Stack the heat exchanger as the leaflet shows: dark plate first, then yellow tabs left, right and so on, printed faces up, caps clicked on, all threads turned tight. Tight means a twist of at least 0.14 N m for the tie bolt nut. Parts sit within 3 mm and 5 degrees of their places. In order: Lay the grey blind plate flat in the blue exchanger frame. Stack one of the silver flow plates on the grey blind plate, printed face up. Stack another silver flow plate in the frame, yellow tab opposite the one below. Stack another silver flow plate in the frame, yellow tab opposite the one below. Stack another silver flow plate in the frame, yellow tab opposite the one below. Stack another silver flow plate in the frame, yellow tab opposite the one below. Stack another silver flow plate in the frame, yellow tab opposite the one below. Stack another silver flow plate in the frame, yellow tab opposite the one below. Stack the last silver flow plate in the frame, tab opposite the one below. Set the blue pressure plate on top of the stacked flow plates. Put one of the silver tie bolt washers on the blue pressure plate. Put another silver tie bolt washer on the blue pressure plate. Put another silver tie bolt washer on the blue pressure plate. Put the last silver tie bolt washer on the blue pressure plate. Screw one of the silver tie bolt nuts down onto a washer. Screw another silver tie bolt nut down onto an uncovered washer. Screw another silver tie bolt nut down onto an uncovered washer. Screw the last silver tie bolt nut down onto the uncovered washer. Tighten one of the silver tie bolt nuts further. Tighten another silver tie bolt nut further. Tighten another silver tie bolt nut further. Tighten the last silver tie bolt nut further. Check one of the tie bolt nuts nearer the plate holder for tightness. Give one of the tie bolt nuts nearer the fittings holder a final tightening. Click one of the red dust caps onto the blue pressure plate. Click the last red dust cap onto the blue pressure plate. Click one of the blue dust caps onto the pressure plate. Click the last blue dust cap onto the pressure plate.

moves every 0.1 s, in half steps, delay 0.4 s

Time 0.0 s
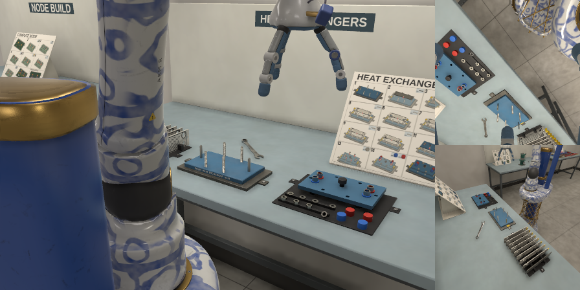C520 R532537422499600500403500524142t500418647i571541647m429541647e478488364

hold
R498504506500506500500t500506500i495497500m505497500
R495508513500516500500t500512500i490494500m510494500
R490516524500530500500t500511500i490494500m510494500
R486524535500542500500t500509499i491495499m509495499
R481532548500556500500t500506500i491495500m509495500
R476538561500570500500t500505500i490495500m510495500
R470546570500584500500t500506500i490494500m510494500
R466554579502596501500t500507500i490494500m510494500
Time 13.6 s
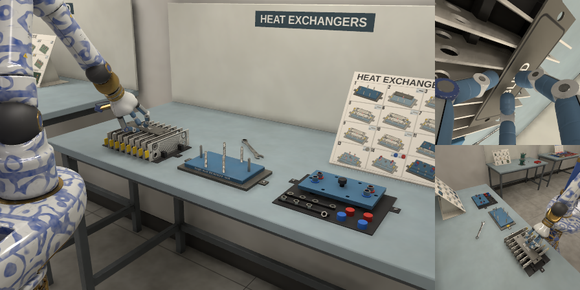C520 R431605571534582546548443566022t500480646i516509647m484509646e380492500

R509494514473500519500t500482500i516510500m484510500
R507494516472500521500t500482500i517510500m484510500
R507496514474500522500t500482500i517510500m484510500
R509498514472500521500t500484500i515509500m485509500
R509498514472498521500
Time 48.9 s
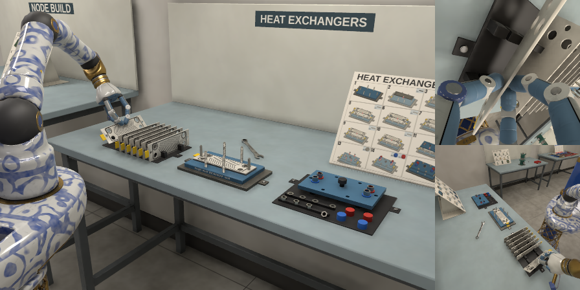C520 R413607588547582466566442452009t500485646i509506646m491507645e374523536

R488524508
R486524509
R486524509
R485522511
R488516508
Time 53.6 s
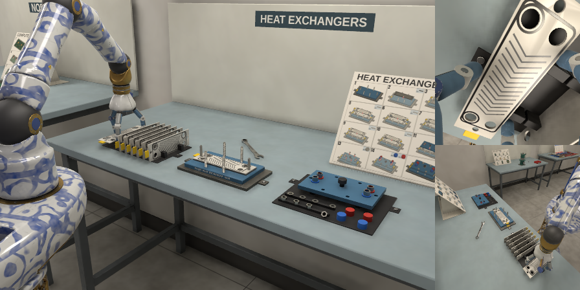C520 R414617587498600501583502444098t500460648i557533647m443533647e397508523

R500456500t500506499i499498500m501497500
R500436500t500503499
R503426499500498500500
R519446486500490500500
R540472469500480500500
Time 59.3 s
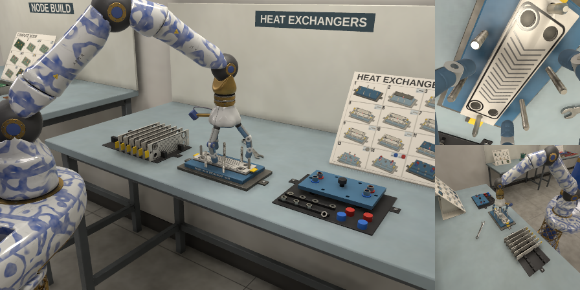C520 R503608519501600500559500581105t500452647i558534647m442533647e439509487

R418490564500550500500t500505500i490494500m511494500
R401492577499562502500t500506500i490494500m510494500
R391496584499568502500t500508500i490494500m510494500
R386498586499570502500t500512500i490494500m510494500
R386500586499570502500t500512500i489494500m510494500e450486529
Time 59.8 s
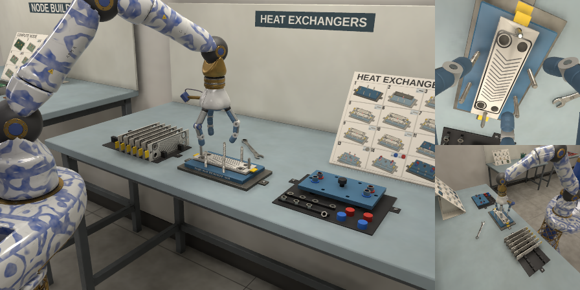C520 R493598527500600500575500566083t500450647i543525647m457525646e431504488

R386502586501572503500t500512500i489494500m510494500
R389500585502572501500t500513500i489494500m510494500
R389500585500570500500t500513500i489494500m511494500
R390502583499568502500t500513500i491494500m510495500
R402502573501562503500t500506500i495497500m505497500
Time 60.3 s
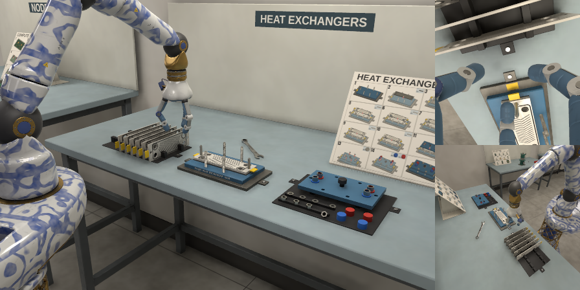C520 R464598549500600499600500510050t500465647i528516647m472516647e416498497

R420504561502552501500t500503499i499499499
R450518538500532500500t500504498i494497497m505497497
R475532520499516502500t500503500i498499500m502499500
R491526507502506501500t500503499i496498499m504498498
R497510501502502501500t500505498i493496497m507496497
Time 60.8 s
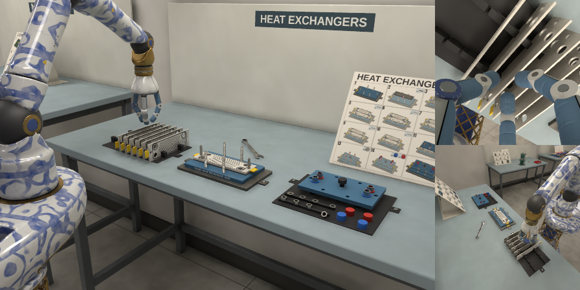C520 R436598571500600500587500451020t500481647i515509647m485509647e403498507

Rt500499501i501501501m499501501
hold
hold
Rt500499500m498501501
hold
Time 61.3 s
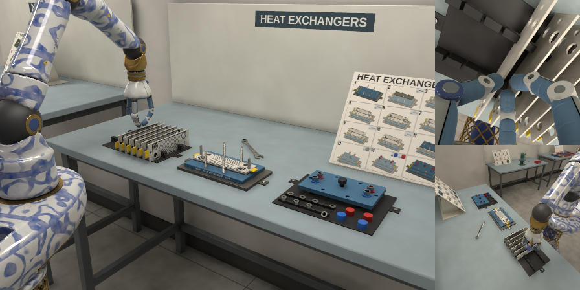C520 R431603575500600500581500441007t500487645i509505644m491505644e400501512

hold
R500512500
R500524500
R499530502
R500528500
R500518500
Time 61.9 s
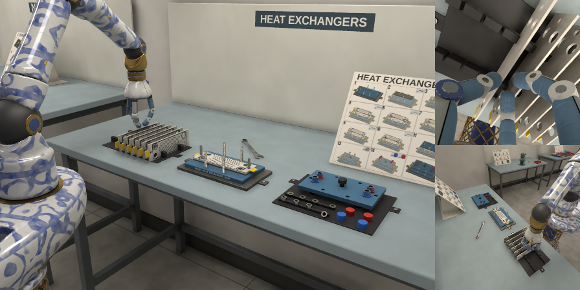C520 R431603575499600500581500441016t500484646i513508647m487508647e401501512

hold
hold
hold
Rt500505500i495497500m504497500
hold
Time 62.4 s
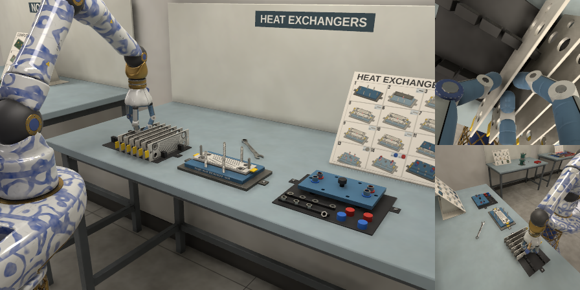C520 R431610575499600500581500441016t500484646i513508647m487508647e402503515

Rt500505500m505497500
Rt500505500i495497500m505497500
Rt500500499i495497500m505497500
Rt500499499i495496499m500500499
Rt500509495i491493493m510494493
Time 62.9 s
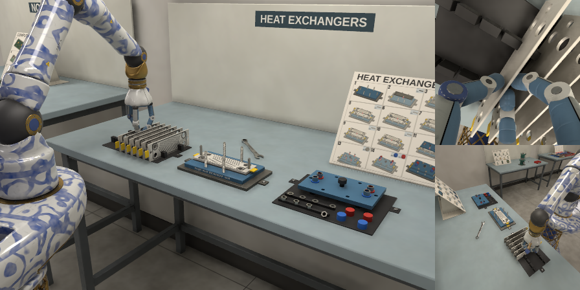C520 R431610575499600500581501441008t500488647i510506647m489506647e402503515

Rt500518491i481489485m520488485
Rt500524486i475485477m527485478
Rt500522487
R500492500i476485479
R500480500
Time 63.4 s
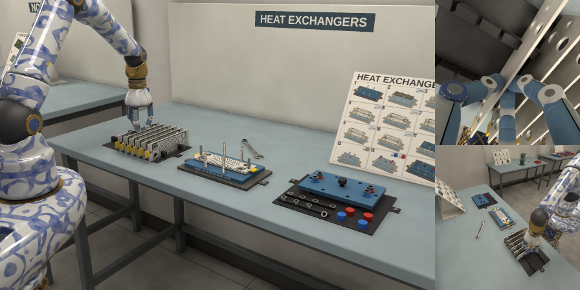C520 R431610575499600500581500441001t500489646i506504647m493504646e402503515

R500468500
R500458500
R497462501497500497500
R491480507494500489500
R481500514488500482500
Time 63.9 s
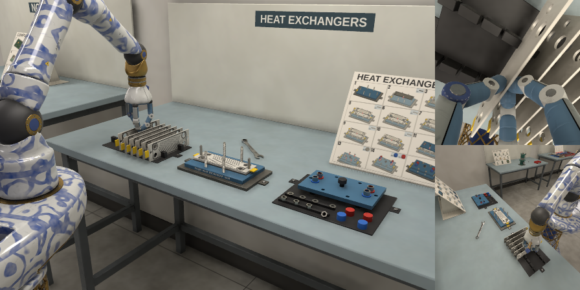C520 R431607575499600500581501441000t500491646i505504646m494504645e401502514

R474508518482500476500e469520535
R470508521479500472500
R470510521479500472500
R470510521479500470500
R470510521479500470500
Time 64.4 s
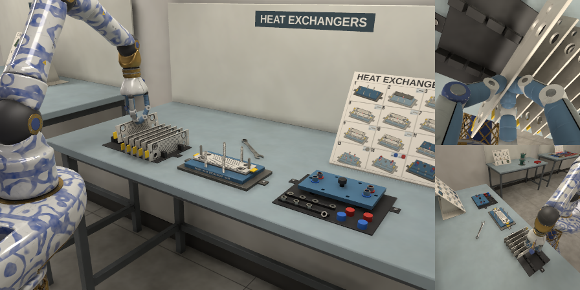C520 R429602577509599493580489442000t500491646i505504646m494504645e397501514

R471508519479500470500
R474510518481500473500
R477510515485500479500
R486514509491500486500
R495514502
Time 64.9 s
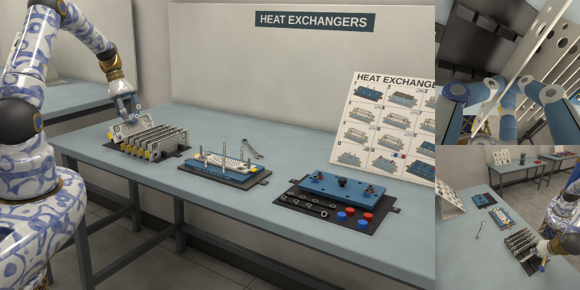C520 R422604582534591475573458447000t500491646i505504646m494504645e386510526

R497508501499498497500
R500502500
R500500500500500500500
hold
Rt500512494i486491490m515491490
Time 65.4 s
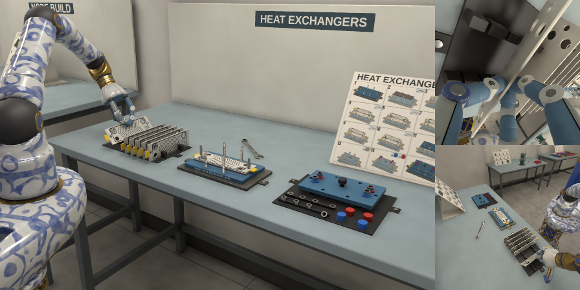C520 R418606584546582466566443451000t500491646i505504646m494504645e378520534

Rt500501499i498499499m502499499
Rt500499500i501500500m499500500
Rt500499500i501500500m499501500
Rt500499499i501501499m499501499
Rt500498499i502501499m498501499
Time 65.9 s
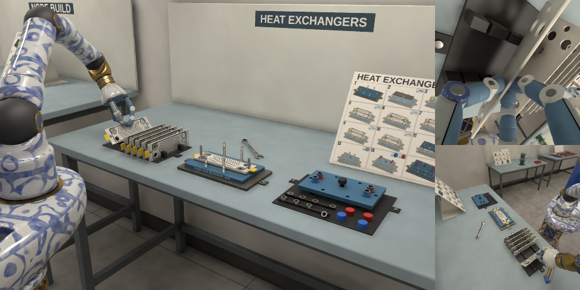C520 R418607584547582466566442452000t500490646i505504646m494504646e378520534

Rt500492500i508504500m493504500
Rt500492500i508504501m492504501
Ri507503501
hold
R497504501
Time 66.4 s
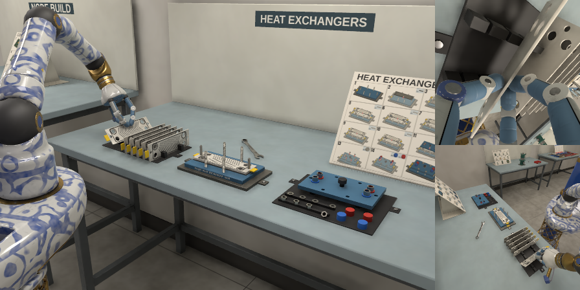C520 R418607584547582466566442452007t500486646i508506646m492506645e378520534

R494514504t500501500m499500500
R488524508i501500500
R486526509
R486524509
R486522509
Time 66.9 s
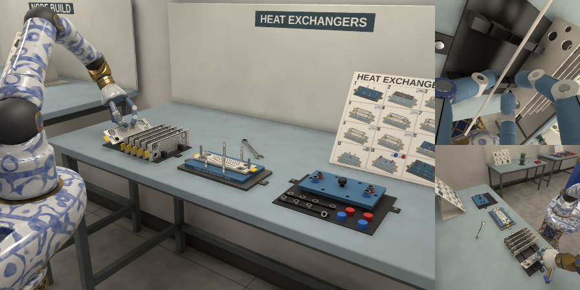C520 R418607585547582466566442452023t500479646i516509647m484510646e378520534

R488518508499500502500
R493508506
Rt500501500
hold
hold
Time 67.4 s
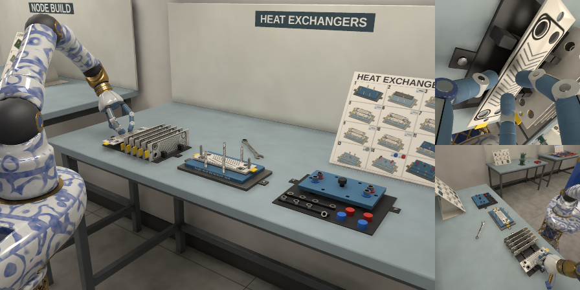C520 R414614587547582466566442452023t500480646i516509647m484510646e376525537

R506496496506500507500t500495500i505503500m494503500
R511494494513500516500t500489500i510506500m490506500
R515492489520502525500t500484500i514508500m486508500
R515494489522500530500t500483500i516509500m484509500
R518492488523500533500t500482500i516510500m483509500
R518492488523502533500t500482500i516510500m483509500
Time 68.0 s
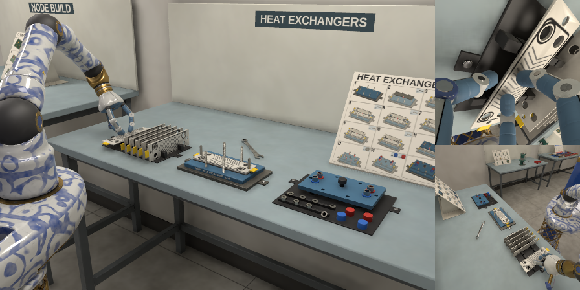C520 R414614587543584468568446450027t500478646i519511647m481511646e377525537

R518492488523502533500t500482500i516510500m484509500
R518494488523500533500t500482500i517509500m484510500
R517496490521500528500t500487500i513507500m488508500
R514500491516500524500
R509514495509500514500i503502499
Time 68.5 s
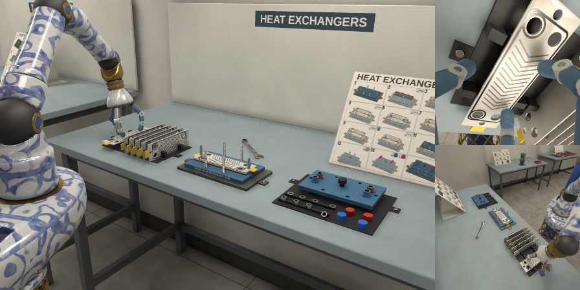C520 R418613585518598487578478442081t500450646i541524647m458524647e388511527

R505526498504500506500
R500520500m499500500
R500506500
R501500498
hold
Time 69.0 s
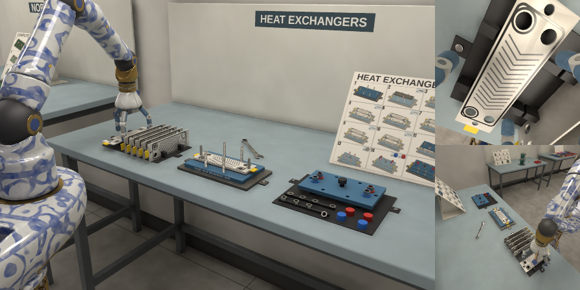C520 R420615583498600502580503441114t500435647i556532647m444533647e400506519

Rt500508501
Rt500509501
Rt500509501
Rt500509501
Rt500509500
Rt500509500
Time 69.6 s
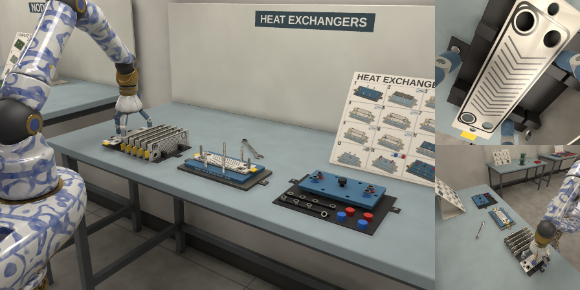C520 R420617583498600502581503441112t500439647i556533646m443533647e401507520

Rt500509500
Rt500509500
Rt500509499
Rt500508499
Rt500508499
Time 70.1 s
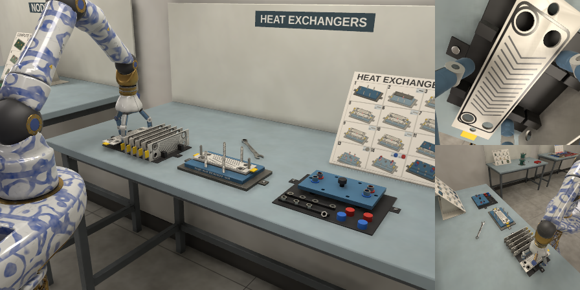C520 R420617583498600502580503441103t500453648i556533646m443533647e401507520

Rt500508499
Rt500508499
R500496500t500508498
R500478500t500509498
R500456500
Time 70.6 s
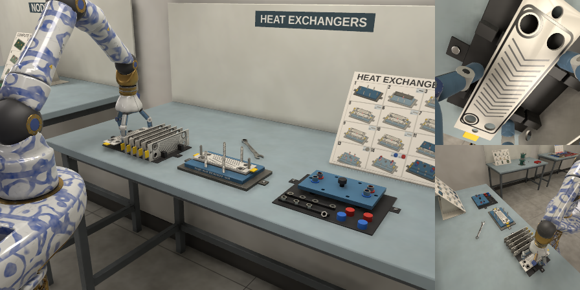C520 R420617583498600502580503441097t500463647i556534646m443534647e401507520

R500436500t500509498
R501428498499502502500
R515448489499510502500
R534474475500520500500
R558484456498532499500
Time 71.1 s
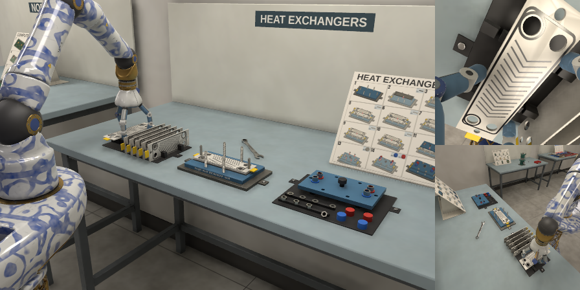C520 R420610583498600502580503441096t500466647i557536646m443536647e400505518

R577480442498544499500e521484468
R592480431497552501500
R601484424497558501500
R603492420496560499500
R603496420496560499500
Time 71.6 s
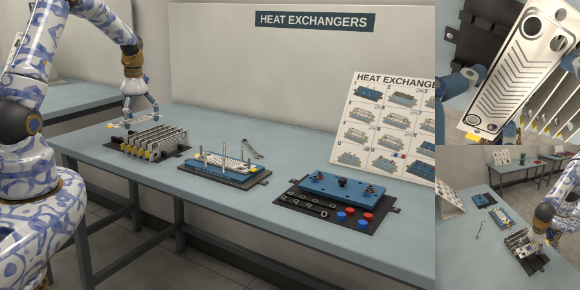C520 R429600576498600502568503427096t500466647i557536646m443536647e400500511

R605498419496560499500
R605500419498558499500
R603500420498558499500
R602500422498558499500
R603500420496560499500
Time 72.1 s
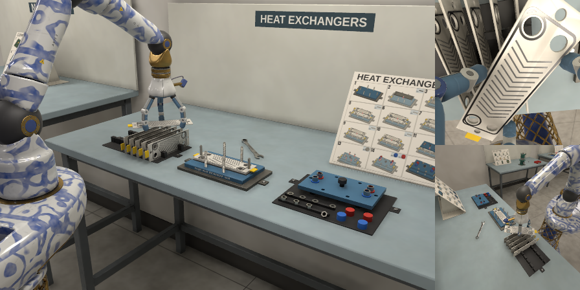C520 R453597557498600501526502403096t500466647i557536646m443536647e406497503

R599500423497558497500
R587500433499550497500
R572502443499540497500
R556512456499526497500
R544522466501516498500
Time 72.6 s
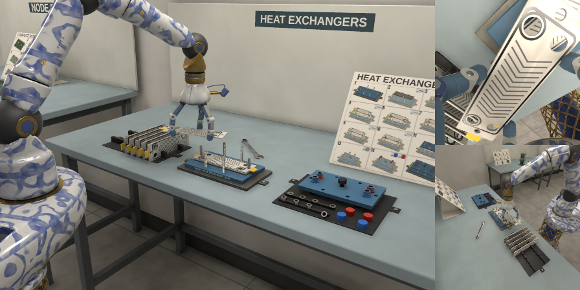C520 R483597533498600500466500406096t500466647i557536646m443536647e417501502

R534528475
R524528482500502500500
R513518490
hold
hold
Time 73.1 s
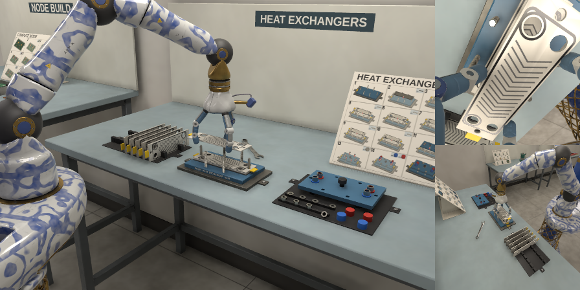C520 R500601521500600501441500419096t500466647i557536646m443536647e427507502

R500498500
R500500500
R500506500498500499500
R501514503
R501516503
R500514500e506502496
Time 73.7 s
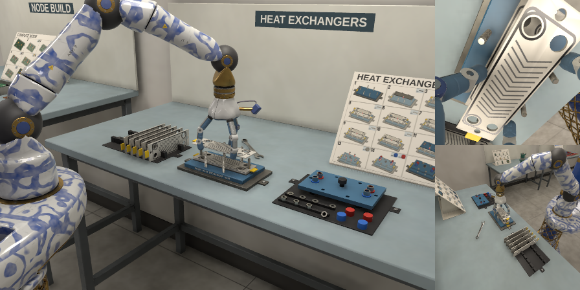C520 R502604519500600500441500420096t500466647i557536646m443536647e430509502

R498518499
R501522498
R500528500
R500530500
R500520500
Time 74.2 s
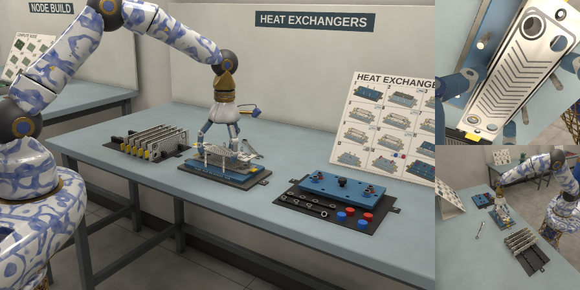C520 R502607519500600500441499420096t500466647i557536646m443536647e431510502

hold
hold
hold
Rt500501499i500497500m500497500
R499500497t500501500i500499500m500499500
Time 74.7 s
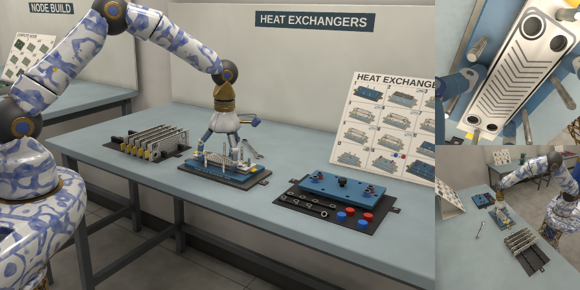C520 R502614519500600500441499420096t500467647i557536646m443536646e433513503

R497500497t500499500i501500500m499500500
Ri501501500m498501500
R499498497t500499500i502502500
Rt500499500i503502500m497502500
Rt500494499i505503500m495503500
Rt500482498i509503500m490504500
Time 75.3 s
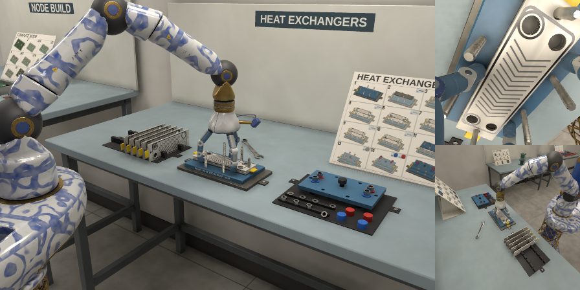C520 R502614519500600500441500420098t500464648i557536646m443536646e433512503

Rt500472498i511503500m490503500
Rt500475499
R499498502t500495500i496496500m502497500
R500482500t500514500i489492500m509494500
R500460500t500512500i489493500m510493500
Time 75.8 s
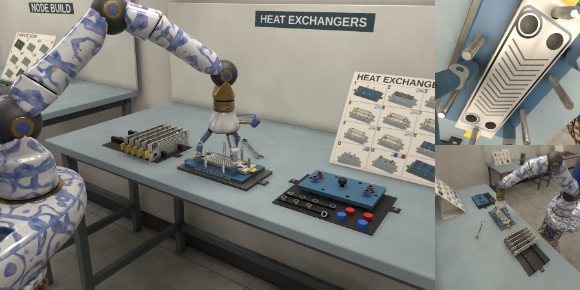C520 R502614518500600500441500420119t500451647i565540646m434541647e433512503

R500438500t500503500i490494500m510494500
R499428502500498500500t500497500i489494500m510494500
R487448512500490500500i489494500m510494500
R471478523500480500500t500501500i489494500m510494500
R450490540500466500500t500504500i489494500m510494500
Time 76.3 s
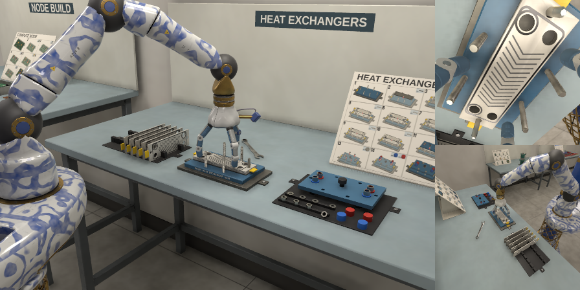C520 R502610518500600500441500420113t500447646i560535646m438536647e432511502

R431490554500454500500t500506500i489494500m510494500
R412492570500442500500t500506500i489494500m510494500
R399496581499432502500t500506500i490494500m510494500
R394498583499428502500t500508500i490494500m511494500
R393500585499426502500t500512500i490494500m511494500
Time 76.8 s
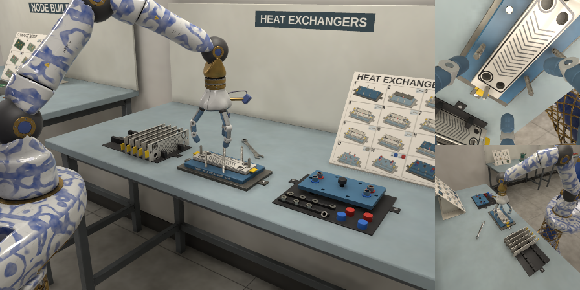C520 R494599525501600500457500410088t500447646i543525646m454526647e425505501

R393500586500426500500t500512500i490494500m511494500
R393500585502428501500t500512500i490494500m511494500e470492505
R394500583501428503500t500512500i490494500m511494500e476496507
R398500578499430502500t500512500i490494500m511494500e479502515
R413502569499442502500t500512500i496498500m505497500
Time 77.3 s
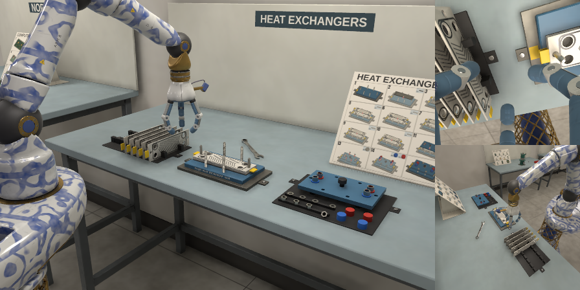C520 R467598546501600499520499402056t500460647i528516646m470517647e412498502

R428504557502452501500t500511500i496498500m505497500
R454518535502468501500t500504498i493496497m508495497
R476532516502484501500t500501500i499499500m502499500
R493526506t500502499i498499499m503498498
R499510502t500509497i492495496m509495495
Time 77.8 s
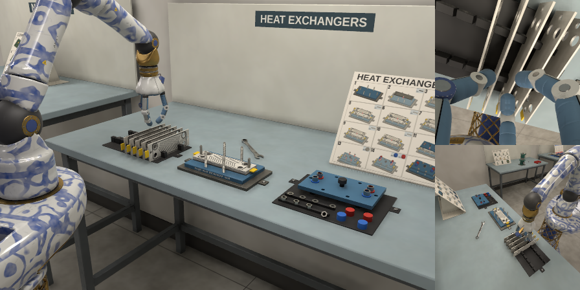C520 R441598567501600499573499432024t500478647i516509647m483510647e405498506

R500500500500500500500t500502501i501501501m499501501
Rt500501500i497498499m503498499
Rt500497502i505503503m494503503
hold
Rm496502502
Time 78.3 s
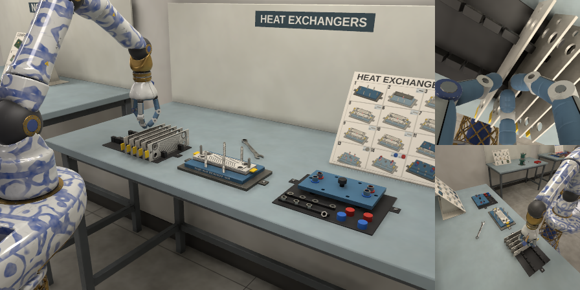C520 R437603571501600500581500441007t500487644i509505644m491505644e404500509

hold
hold
R500512500
R500526500
R500532500
R501528498
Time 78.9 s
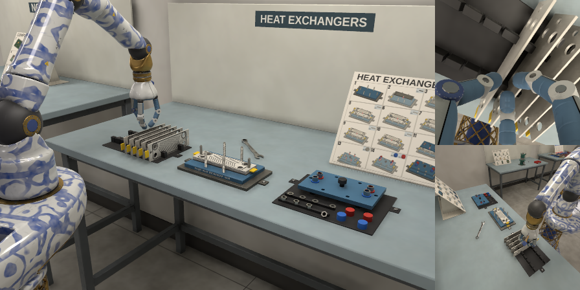C520 R437603571501600500581500441015t500484646i513508647m486508647e404500509

R501516498
hold
hold
hold
Rt500505500i495497500m505497500
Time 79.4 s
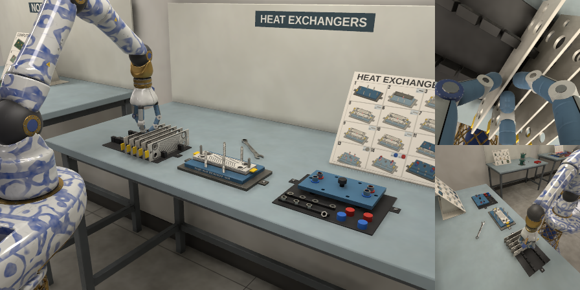C520 R437609571501600500581500441016t500484646i513508647m486508647e405502511

hold
Rt500505500i495497500m505497500
Rt500505500i495497499m505497499
Rt500499500i497498500m505497500
Rt500499499i499499499m506497499
Rt500510495i489493493m510493493
